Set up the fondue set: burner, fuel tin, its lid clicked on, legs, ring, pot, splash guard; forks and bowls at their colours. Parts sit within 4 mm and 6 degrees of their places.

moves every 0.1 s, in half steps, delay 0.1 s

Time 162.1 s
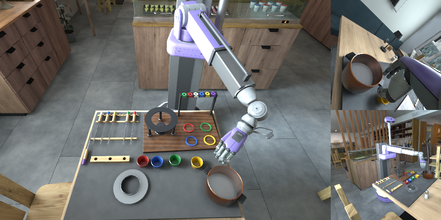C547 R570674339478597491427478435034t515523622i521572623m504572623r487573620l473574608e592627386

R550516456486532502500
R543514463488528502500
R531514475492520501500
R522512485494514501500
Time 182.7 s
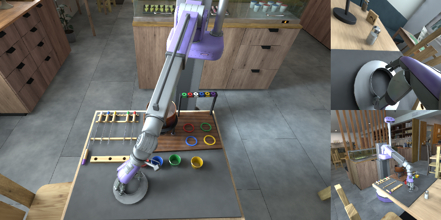C547 R467703327500600500421500438084t515500622i524601620m506597623r491531578l482532570e493646370

Rt500517500i500489503m500488500r500499496l501499496
Rt501525499i499486503m500484500r500499496l502499496
Rt501525498i499490502r500499496l502499496
R500496502t501527498i499490502m500485499r500499496l502500496
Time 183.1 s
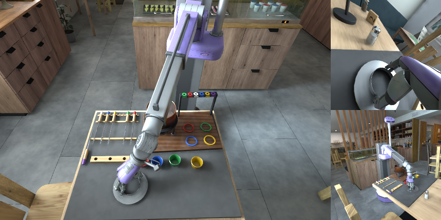C547 R467703327500600500421500438078t515502622i524596622m506595623r491530575l483531567e493646370

R500490502m500486499r500499496l501499496
R500476502500504500500r500499496l501499496
R501456504500510500500r500499496l501499496
R502434512500516500500r500499496
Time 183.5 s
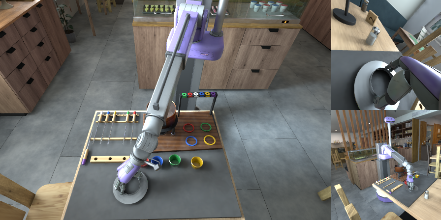C547 R467701327500600500420500440078t515502622i523596622m506595623r492529571l483530561e494642370

R507410519500524500500t501526498r500499496l500500498
R513398532500530500500r500499496l500501498
R519396544500534500500
R522402555500534500500r500500497l500501499
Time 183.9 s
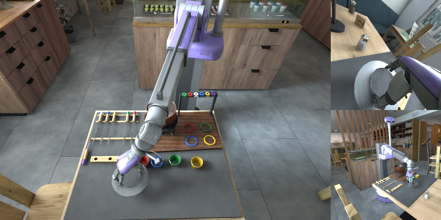C547 R469683331501600500411500455078t515502622i523596622m506595623r492528567l483530558e499625372

R526412563500532500500
R529420571502532500500
R534426578502532500500r500501498
R537432585500534500500
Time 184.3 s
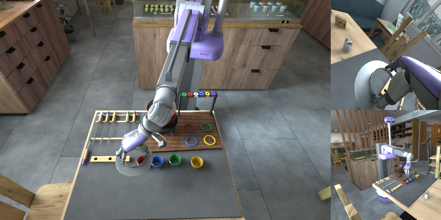C547 R474665345500600499403500477078t515502622i523596622m506595623r492528565l483531557e507611381

R538442589502532500500
R538450593502532500500
R543458597502534500500
R543464601502534500500
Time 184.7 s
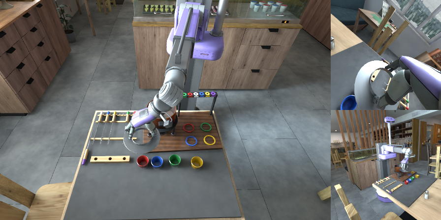C547 R482654363500600499400500500078t515502622i523596622m506595623r492529565l483531557e516602394

R543472601502532500500
R544480603502532500500
R544490603502534500500
R541498597502532498500
